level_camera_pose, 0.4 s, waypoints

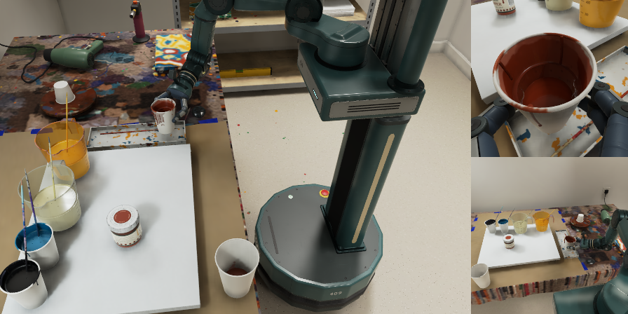R -209 761 976, -42 37 -83, -89 1 45, 53, tips 0 -36 122, 10 33 123, -10 31 123. Camera 1624, 0 69 72, 100 -1 0
R448690494458537417411501545053t500500500i500500500m500500500

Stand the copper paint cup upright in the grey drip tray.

R448691494458537417411501545039t500506500i500496500m500495500
